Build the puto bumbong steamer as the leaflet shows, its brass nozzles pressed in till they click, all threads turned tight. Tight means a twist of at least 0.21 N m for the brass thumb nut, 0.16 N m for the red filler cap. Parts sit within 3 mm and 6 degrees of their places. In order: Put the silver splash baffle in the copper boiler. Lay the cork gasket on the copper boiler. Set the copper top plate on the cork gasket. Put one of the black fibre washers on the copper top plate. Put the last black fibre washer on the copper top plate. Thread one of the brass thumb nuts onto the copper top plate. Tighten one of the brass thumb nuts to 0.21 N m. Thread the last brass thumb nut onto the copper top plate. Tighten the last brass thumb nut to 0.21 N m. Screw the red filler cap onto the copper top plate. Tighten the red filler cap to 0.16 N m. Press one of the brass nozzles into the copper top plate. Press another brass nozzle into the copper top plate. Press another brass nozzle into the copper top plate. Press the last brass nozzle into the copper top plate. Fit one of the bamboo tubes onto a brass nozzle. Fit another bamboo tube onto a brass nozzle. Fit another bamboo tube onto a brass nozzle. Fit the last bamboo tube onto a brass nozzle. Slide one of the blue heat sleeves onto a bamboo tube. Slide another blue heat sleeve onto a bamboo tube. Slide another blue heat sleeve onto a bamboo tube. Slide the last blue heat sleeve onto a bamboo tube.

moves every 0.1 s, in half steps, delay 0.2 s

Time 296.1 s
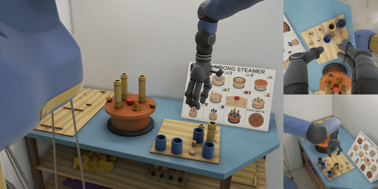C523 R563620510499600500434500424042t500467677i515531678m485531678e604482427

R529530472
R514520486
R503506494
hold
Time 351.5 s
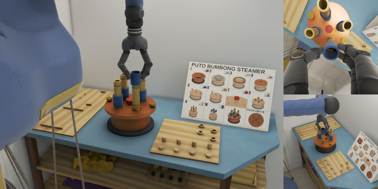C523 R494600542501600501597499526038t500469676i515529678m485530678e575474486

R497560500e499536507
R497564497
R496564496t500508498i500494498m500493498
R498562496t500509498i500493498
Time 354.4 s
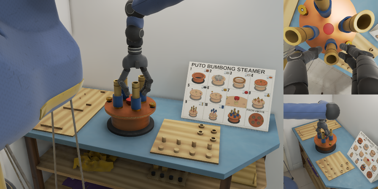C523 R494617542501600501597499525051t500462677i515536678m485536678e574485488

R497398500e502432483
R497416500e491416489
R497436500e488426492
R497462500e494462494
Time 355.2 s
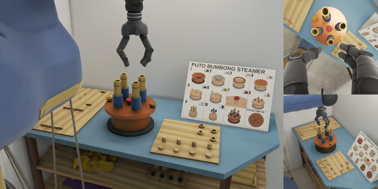C523 R494585542501600501597499526051t500462677i515536678m485536678e574458483

hold
hold
hold
hold
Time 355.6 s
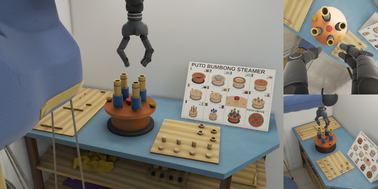C523 R495585542501600501597499526051t500462677i515536678m485536678e574458483

hold
hold
hold
hold
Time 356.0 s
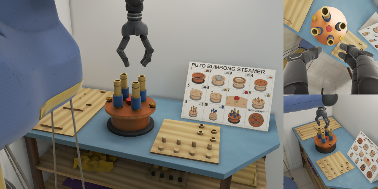C523 R495585542501600501597499526051t500462677i515536678m485536678e574458483

hold
hold
hold
hold
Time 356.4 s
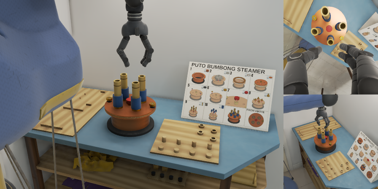C523 R495585542501600501597499526051t500462677i515536678m485536678e574458483

done
